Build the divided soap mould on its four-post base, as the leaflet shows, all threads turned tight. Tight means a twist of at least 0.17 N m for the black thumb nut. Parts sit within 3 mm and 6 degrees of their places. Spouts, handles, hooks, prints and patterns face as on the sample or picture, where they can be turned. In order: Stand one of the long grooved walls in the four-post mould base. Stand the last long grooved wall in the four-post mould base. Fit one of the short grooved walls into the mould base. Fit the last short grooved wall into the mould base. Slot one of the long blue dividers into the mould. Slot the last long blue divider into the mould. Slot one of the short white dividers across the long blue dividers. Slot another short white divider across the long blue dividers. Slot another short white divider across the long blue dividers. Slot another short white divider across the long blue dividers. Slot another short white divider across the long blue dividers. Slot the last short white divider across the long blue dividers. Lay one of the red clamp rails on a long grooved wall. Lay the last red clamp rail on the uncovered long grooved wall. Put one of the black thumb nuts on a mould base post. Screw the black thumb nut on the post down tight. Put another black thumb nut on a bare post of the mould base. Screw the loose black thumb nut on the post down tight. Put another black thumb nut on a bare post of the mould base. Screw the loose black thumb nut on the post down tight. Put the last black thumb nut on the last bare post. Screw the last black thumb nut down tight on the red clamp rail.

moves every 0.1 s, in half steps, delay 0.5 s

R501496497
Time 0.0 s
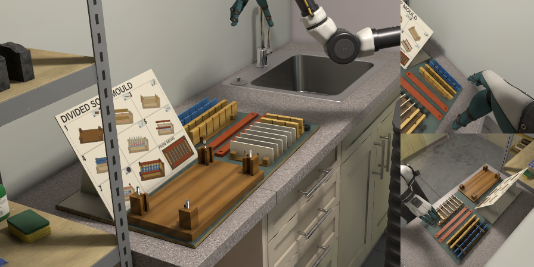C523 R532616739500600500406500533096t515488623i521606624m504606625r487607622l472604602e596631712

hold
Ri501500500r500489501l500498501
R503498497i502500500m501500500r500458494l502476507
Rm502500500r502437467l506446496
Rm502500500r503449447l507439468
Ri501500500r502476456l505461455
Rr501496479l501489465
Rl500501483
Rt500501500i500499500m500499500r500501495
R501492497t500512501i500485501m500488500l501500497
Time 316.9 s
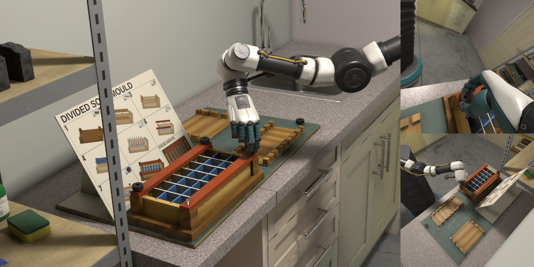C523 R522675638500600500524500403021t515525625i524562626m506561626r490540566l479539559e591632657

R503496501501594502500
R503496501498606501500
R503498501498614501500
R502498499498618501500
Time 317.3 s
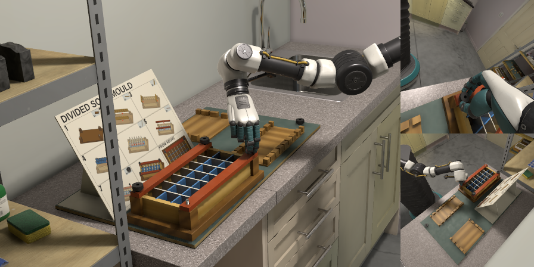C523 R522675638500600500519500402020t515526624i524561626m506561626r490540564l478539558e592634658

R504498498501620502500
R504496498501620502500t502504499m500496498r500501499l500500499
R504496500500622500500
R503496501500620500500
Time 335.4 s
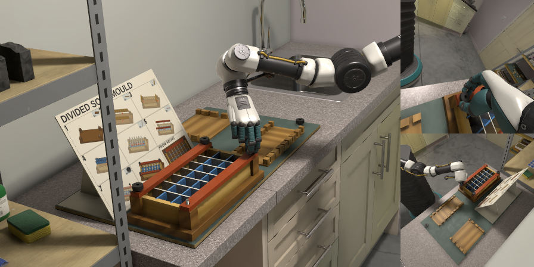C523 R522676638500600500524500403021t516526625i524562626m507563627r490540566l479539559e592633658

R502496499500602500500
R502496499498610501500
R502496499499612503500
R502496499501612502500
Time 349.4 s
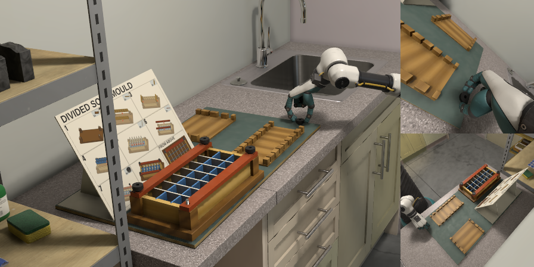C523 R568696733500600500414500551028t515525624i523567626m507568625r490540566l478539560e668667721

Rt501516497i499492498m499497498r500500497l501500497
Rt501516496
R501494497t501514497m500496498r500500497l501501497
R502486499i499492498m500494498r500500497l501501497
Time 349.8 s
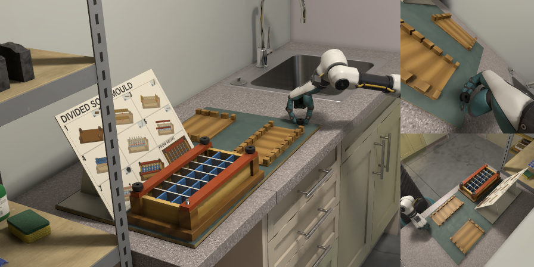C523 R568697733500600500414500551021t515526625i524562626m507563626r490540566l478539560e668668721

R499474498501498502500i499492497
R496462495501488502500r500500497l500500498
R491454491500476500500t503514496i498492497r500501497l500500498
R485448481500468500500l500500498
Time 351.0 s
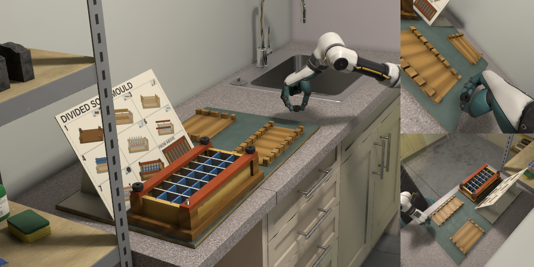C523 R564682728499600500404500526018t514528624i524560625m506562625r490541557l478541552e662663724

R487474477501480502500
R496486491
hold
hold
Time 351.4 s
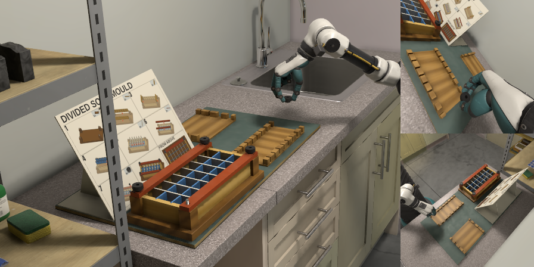C523 R555670715500600500400500502018t514528624i524560625m506562625r490542556l478542551e649660716

hold
hold
hold
hold
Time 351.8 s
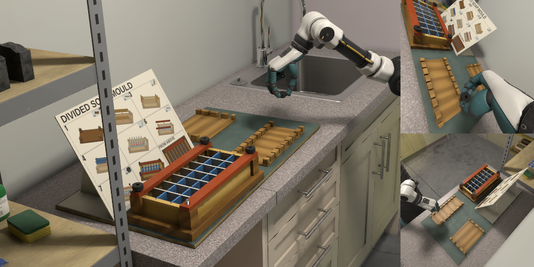C523 R551664710499600500401499487018t514528624i524560625m506562625r490542556l478542551e644657713

R504498498
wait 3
B501500502
B506501508
B513502516
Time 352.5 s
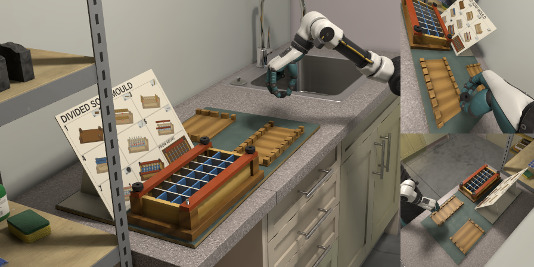C523 R551665710499600500401499487018t514528624i524560625m506562625r490542556l478542551e644657713

B521503525
B527504533
B533505541
B538506547
B541507552
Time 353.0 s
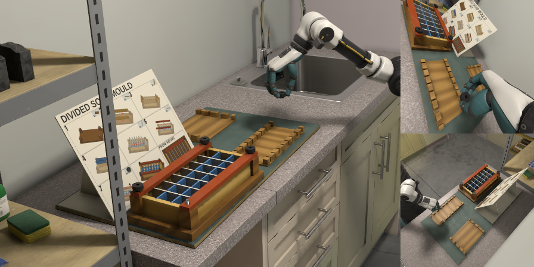C523 R550664708499600500401499486018t514528624i524560625m506562625r490542556l478542551e642657712

B545508557
R503496497 B547509559
B548509560
B548509560
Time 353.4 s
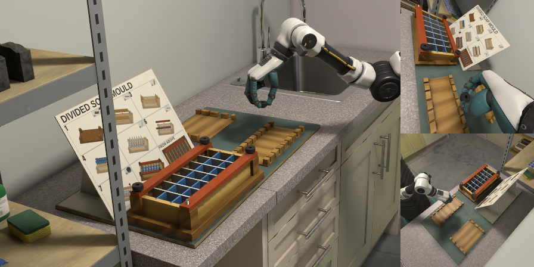C523 R532665688499600500403499476018t514528624i524560625m506562625r490542556l478542551e626657702

B547509559
B545508556
R504494500500500500500 B542507552
B538507549
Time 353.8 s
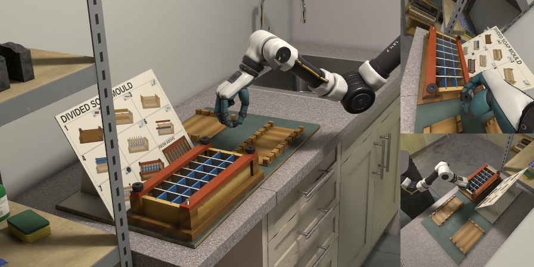C523 R509665651499600500408499460018t514528624i524560625m506562625r490542556l478542551e600657682

B533506542
B528504535
B522503527
B514502518
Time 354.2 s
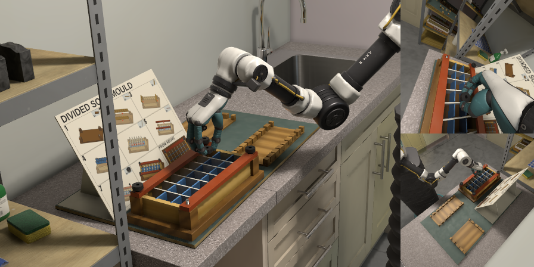C523 R492665610499600500417499445018t514528624i524560625m506562625r490542556l478542551e577657657

B507501509
hold
hold
hold
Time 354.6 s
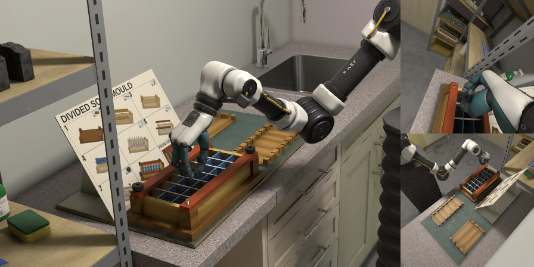C523 R485665584500600500423500436018t514528624i524560625m506562625r490542556l478542551e562657636

Rt504514496i498491497
hold
hold
hold
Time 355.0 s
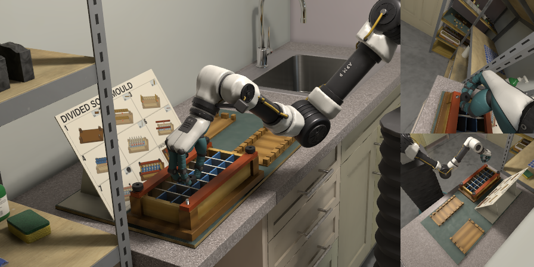C523 R484664575499600500425499434018t514528624i524560625m506562625r490542556l478542551e559657630

hold
hold
R504496498500494500500t501514496
R501498497500486500500
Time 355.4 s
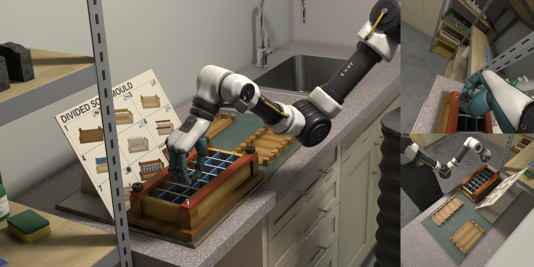C523 R484665575500600500425500434018t516528624i523561625m506562625r490542556l478542551e559657629

R501500497500476500500
R502500499500468500500
R502500499500462500500
R501498497500462500500
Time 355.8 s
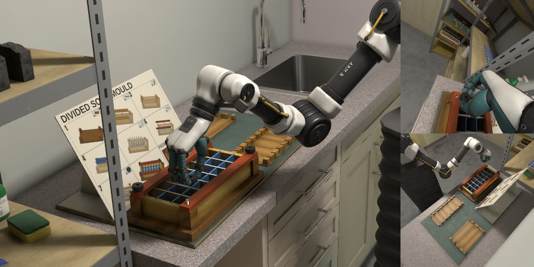C523 R484664575500600500425500434018t516528624i523561625m506562625r490542556l478542551e559657629

R501500497500462500500
R501500497500462500500
R502500499498462501500
R501500497498464501500
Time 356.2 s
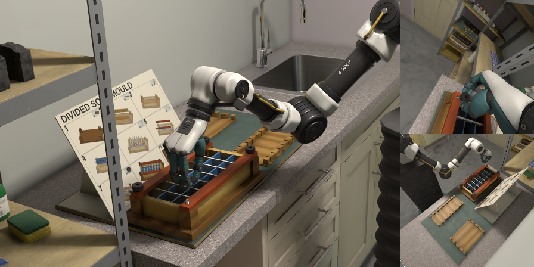C523 R484665575500600500436500423018t515528624i523560625m506562625r490542556l478542551e557656631

R502502499500464500500
R501500497500462500500
R501500497500462500500
R501500497500464500500
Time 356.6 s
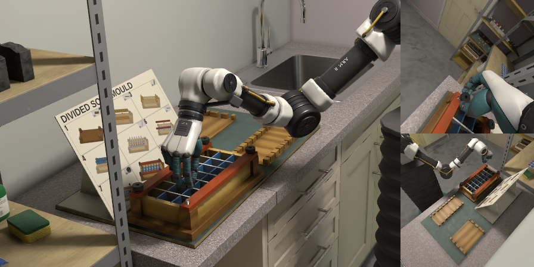C523 R483666574500600500462500408018t515528624i523560625m506562625r490542556l478542551e553652633

R503502497500464500500
R501502497500462500500
R500502496500462500500
R500502496501464502500
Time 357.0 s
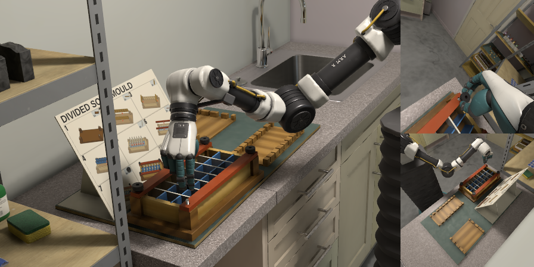C523 R483667574500600500487500401018t515528624i523560625m506562625r490542556l478542551e550648632

R503502497501466502500
R504504498500470500500
R502508499500482500500
R502512499500492500500
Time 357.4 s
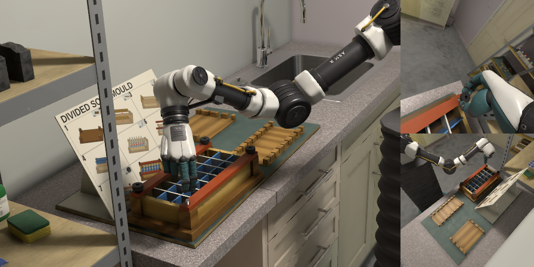C523 R482668574500600500510500401018t515528624i523560625m506562625r490542556l478542551e546643628

R503508501
hold
hold
R503502501
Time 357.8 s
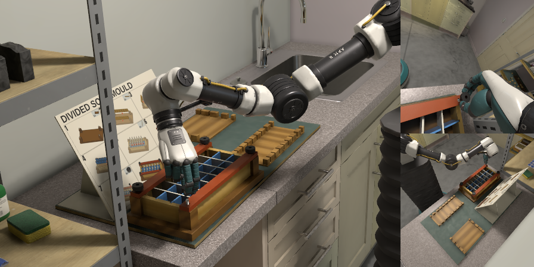C523 R482670573500600500535500407018t515528624i523560625m506562625r490542556l478542551e544637622

R503508501501502502500
R505510502
R505508502
R504504500t501514496m500496498
R502500499
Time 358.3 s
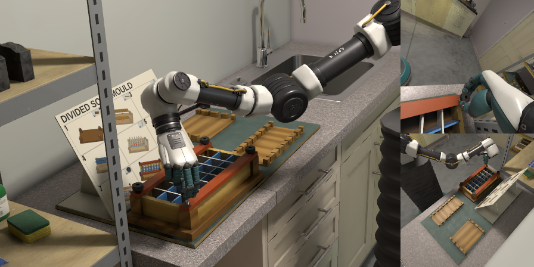C523 R482672573500600500537500407018t515528624i523560625m506562625r490542556l478542551e543636620

R502498499
R503498501
R503500501
R504504500
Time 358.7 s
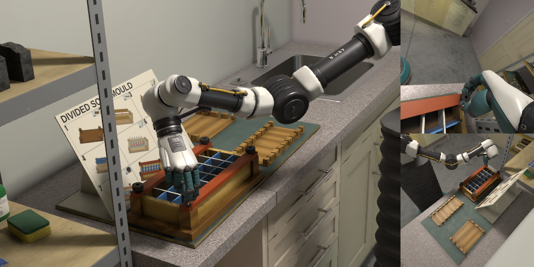C523 R482674573499600500536500407018t515528624i523560625m506562625r490542556l478542551e544637621

hold
Rt502512497i499492497
Rt502514497i499491497m500494498
hold
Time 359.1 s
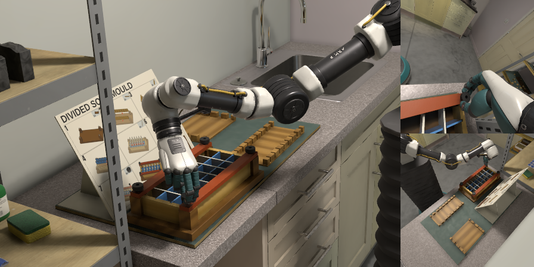C523 R482675573500600500536500407018t514528624i523560625m506563625r490542556l478542551e544637621

hold
R503498501500514500500t502513496m500495498
R503498501500532500500t502511497i498493498m500496499
R503498501500560500500t502509498i498494498m500497499
R502498499500584500500t502507498i499495498m499498499
R502498499500600500500t502506499i499495499r500500501
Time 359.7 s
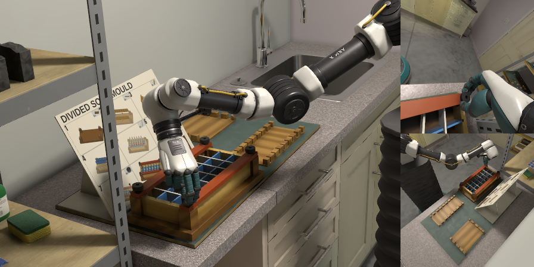C523 R482675573500600500536500407018t514528624i524560625m507562625r490542556l478542551e544637621

R502498499500608500500l501500501
R502498499501610502500t502505499i499495499r500500502
R503498501501610502500l501499502
R501498502499610503500i499496498r500499502
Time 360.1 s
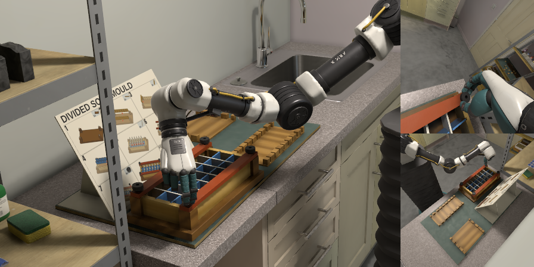C523 R482675573500600500509500400019t514528624i524560625m507563625r490542556l478542551e547643626

R501498502500612500500l500499502
R501498502500610500500i499496499m500498500
R501498502501612502500t501505499m500499500r500500501
R503498503503610501500
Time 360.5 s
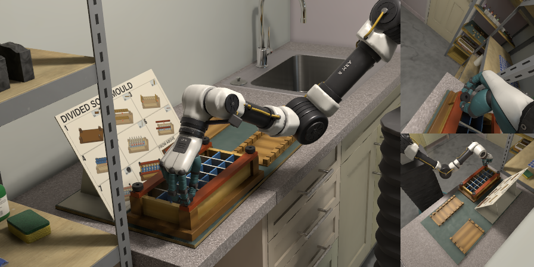C523 R481675573500600501439501421019t514527624i524561626m506563625r490542557l479542552e557656630

R503498503503612501500
R503498503503610501500
R503498503503608501500
R503498503500600500500
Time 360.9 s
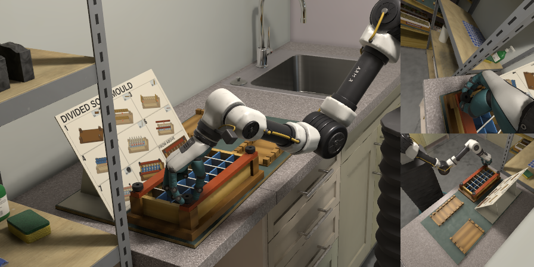C523 R481676573500600499401500485020t515527624i524561625m506563625r490541559l478540554e567661617

R503496503500584500500t501504499i500497499
R505496502500548500500t500502500i500499500
R507494501500506500500t500499500i500501500m500501500
R507494501500468500500t500498500i500503500m500503500
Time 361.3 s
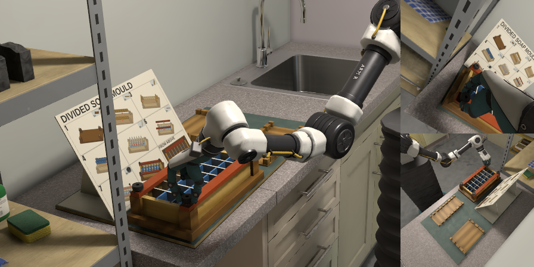C523 R481676573500600500418500558020t515527624i524561626m506563625r490542560l478540554e567654601

R504496500500442500500t500496500i499505500m500505500
R504496500500416500500t500495500i500509500m500506500r500500502l500500502
R503496501500396500500t500499500r500499504l500499504
R502496499500384500500t500501500i500504500r500499505
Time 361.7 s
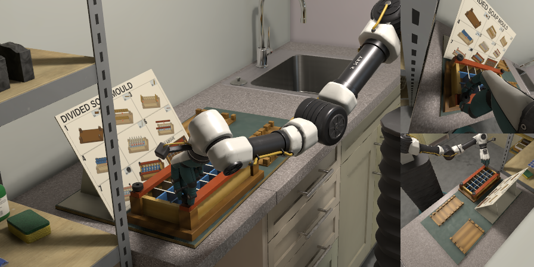C523 R481676574500600500454500589021t515526624i524561626m506563625r490542560l478540554e561641592

R502496499500380500500r500499503l501499503
R502496499501382502500i500499500r500500502
R502496499498382501500t500501500
R503496497498380501500l500500501
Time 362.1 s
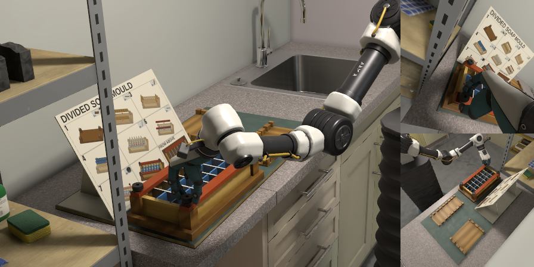C523 R482675574500600500420500560031t515522624i524568626m506568625r490541561l478540555e566650598

R504494498500382500500r500500501
R504494498499380498500
R502494499499382498500
R502496499499386498500
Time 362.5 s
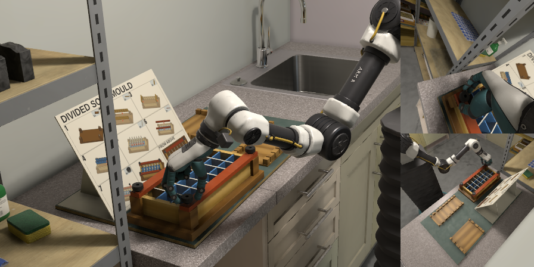C523 R481676574500600501402500481031t515523624i524570626m506570625r491540565l479539559e568660613

R504494498499388498500t500501500i500497500m500499500
R504494498498400496500t500505500i500493500m500495500
R504494498497416499500t500505500
R504494500497442499500t500505500i500493500m500495500
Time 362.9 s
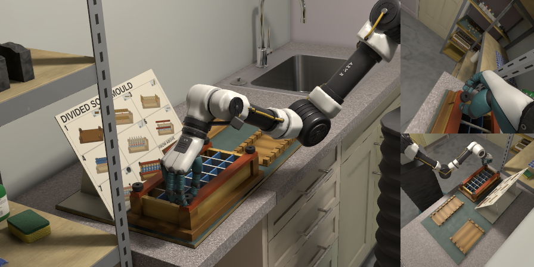C523 R481675573499600502448501415031t515524624i524570626m506570625r491540566l479539560e559657629

R505494502500472500500t499500500i500493500m500495500
Rt499500500i500497499m500495500
Rt500503499i499496498m500499499
Rt501507498i499496498m500499498r500500498l500500499
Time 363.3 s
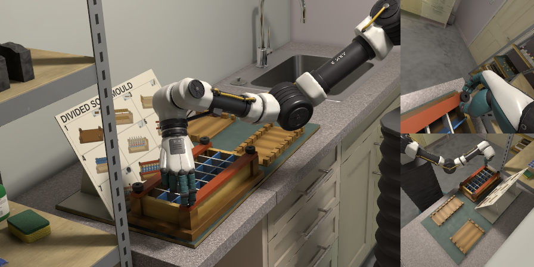C523 R481676573500600501518501402025t515527625i524565626m506567625r491540566l479539560e547644626

R503496501500508500500m500499499r500500497l500500497
R503496501500536500500m500498499
R503496501501566502500t500505499r499500497l501500497
R503496501501590502500l501501498
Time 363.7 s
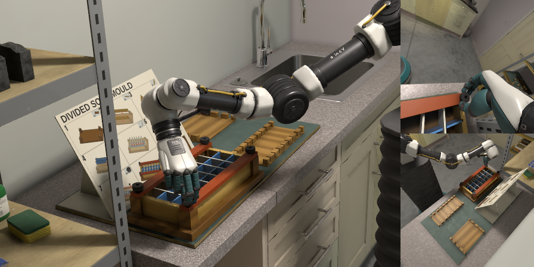C523 R482675573500600500537500407021t515526625i524562626m506563626r491540566l479539560e544636620

R503496501498602501500i499495499m500497499r500501498
R503496501498610501500
R503496501498616501500
R503496501501618502500
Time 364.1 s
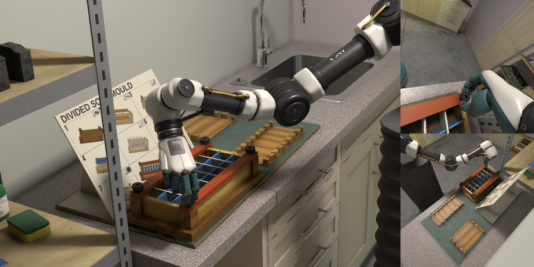C523 R481676573500600501522501402020t515528624i524562626m506564625r491540563l479539557e545639622

R503496501501622502500
R501496502501622502500
R501496502500620500500
R502496504502618499500
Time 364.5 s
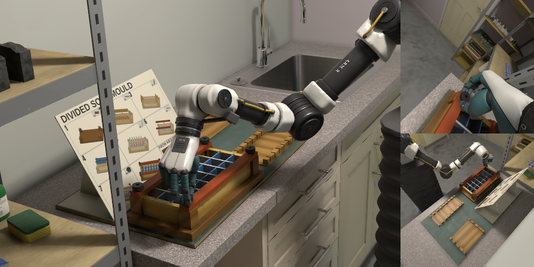C523 R481675573500600500452500412019t515529624i525562626m506564625r490541561l479540555e555653632

R503496503502618499500
R503496503503620501500t502505499
R503496503503616501500
R505494502503606501500
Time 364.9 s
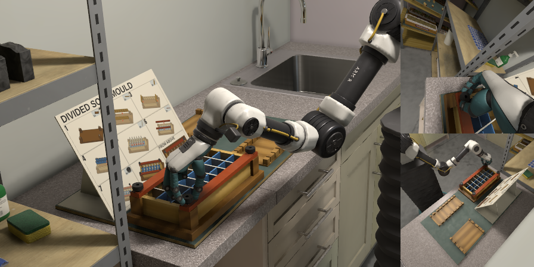C523 R481676573500600499406500467019t515528624i525562626m506564625r490541561l479540555e566661620

R504494500501590502500t500504499i499497499
Rt500502500i500499500m500499500
R503494501500504500500t500499500i500501500m500501500
R503496501500466500500t500497500i500503500m500503500
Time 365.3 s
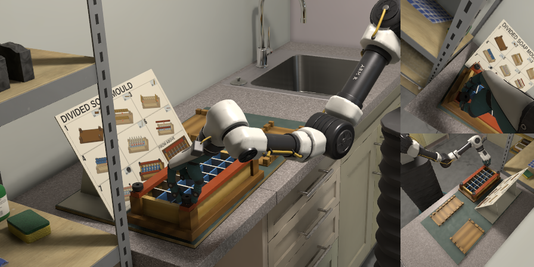C523 R481676573500600500417500556019t516528624i524561626m506563625r490541561l479540555e568654602

R503496501500440500500t500495500i500505500m500505500
R503496501500414500500i500508500m500505500r500500502l500500502
R503496501500394500500t499499500r500499503
R503498501500386500500i499503499
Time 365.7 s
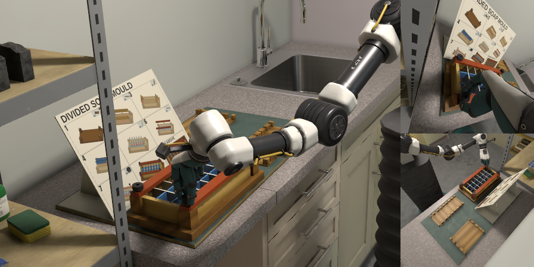C523 R481676573500600501453499588020t516527625i525562626m506564625r490541561l479540555e561641592

R502498499500382500500r499500502l500500502
R502496499500382500500r500500502
R504496498500382500500r500500502
R504496498500382500500l500499501
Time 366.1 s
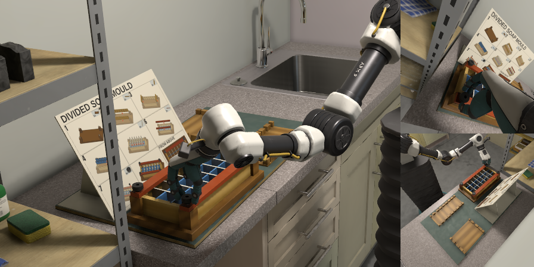C523 R481675574500600500418500558031t516523625i525568626m506569625r491541562l479540556e566650598

R504496498500380500500
R504496498499382498500
R504494498499384498500
R502496499499388498500
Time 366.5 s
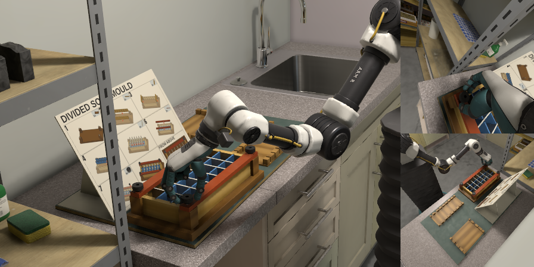C523 R481675574500600501402500480031t515523625i524570625m506569625r490541565l479540558e568660614

R502496499499390498500t500502500m500499500
R504494500498400496500t500506500i500496500m500495500
R504494500499414498500
R504494500497442499500t500506500i500496500m500495500
